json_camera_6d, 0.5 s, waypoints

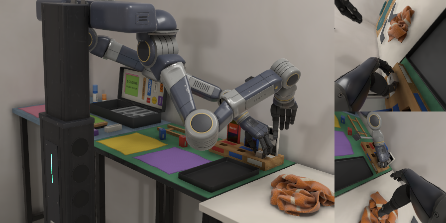R 355 62 1484, -2 97 25, 30 -23 92, 96, tips 15 -12 123, 21 106 124, 4 106 125, -13 107 122, -28 104 102. L 353 153 1729, 31 88 36, -63 -9 77, 28, tips 14 -25 124, 23 -68 126, 6 -68 126, -11 -43 56, -22 -42 51. Base. Camera 628, 2 -97 -25
{"right": {"position": [0.355, 0.062, 1.484], "rotation": [-0.952, -0.098, 0.289, 0.304, -0.229, 0.925], "gripper": 0.096, "thumb": [0.015, -0.012, 0.123], "index": [0.021, 0.106, 0.124], "middle": [0.004, 0.106, 0.125], "ring": [-0.013, 0.107, 0.122], "little": [-0.028, 0.104, 0.102]}, "left": {"position": [0.353, 0.153, 1.729], "rotation": [-0.709, 0.471, -0.525, -0.632, -0.095, 0.769], "gripper": 0.028, "thumb": [0.014, -0.025, 0.124], "index": [0.023, -0.068, 0.126], "middle": [0.006, -0.068, 0.126], "ring": [-0.011, -0.043, 0.056], "little": [-0.022, -0.042, 0.051]}, "base": [0.000, 0.000, 0.000]}

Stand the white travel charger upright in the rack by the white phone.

{"right": {"position": [0.355, 0.062, 1.484], "rotation": [-0.952, -0.098, 0.289, 0.304, -0.229, 0.925], "gripper": 0.096, "thumb": [0.015, -0.012, 0.123], "index": [0.021, 0.106, 0.124], "middle": [0.004, 0.106, 0.125], "ring": [-0.013, 0.107, 0.122], "little": [-0.028, 0.104, 0.102]}, "left": {"position": [0.353, 0.154, 1.730], "rotation": [-0.709, 0.471, -0.525, -0.632, -0.096, 0.769], "gripper": 0.046, "thumb": [0.015, -0.015, 0.124], "index": [0.023, -0.077, 0.126], "middle": [0.006, -0.077, 0.126], "ring": [-0.011, -0.041, 0.060], "little": [-0.022, -0.040, 0.055]}, "base": [0.000, 0.000, 0.000]}
